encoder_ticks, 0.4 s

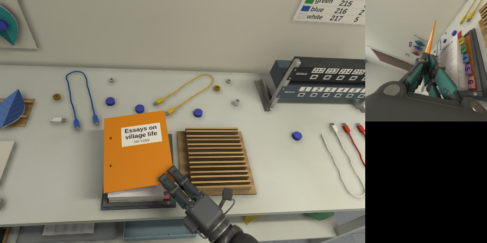R joints 90 48 56 130 83 -26 67, 533 63 942, 17 99 -1, 13 -3 -99, 4. Torso joints 639. Camera 306 -67 1522, 53 29 -80, 60 -79 11
3074,2594,2680,3526,2990,1752,2814,4,639

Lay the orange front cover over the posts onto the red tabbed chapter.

3002,2586,2685,3515,3106,1726,2725,0,638
